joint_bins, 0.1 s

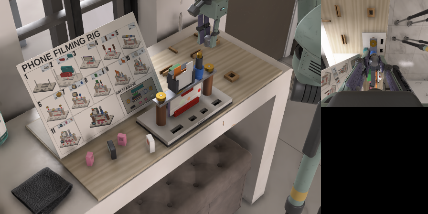R joints 54 117 -57 118 -50 102 -15, 538 96 263, -1 0 -100, -100 -3 1, 25. Torso joints 612. Base. Camera -235 953 1039, 56 -48 -68, -65 -76 0

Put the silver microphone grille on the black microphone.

122 128 126 126 126 128 132 32 130 128 128 128
